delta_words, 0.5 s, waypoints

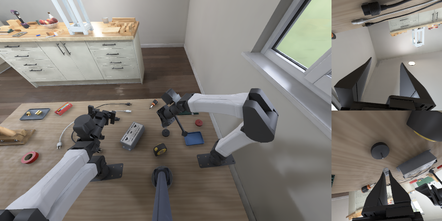R -8 570 346, -54 83 14, -57 -23 -79, 11. L -349 509 398, -4 12 99, -92 -39 1, 75. Camera 640, 0 78 63, 100 0 0

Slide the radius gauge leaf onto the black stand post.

R left 3 down 13 near 10 tipnear 1 close 10 L right 0
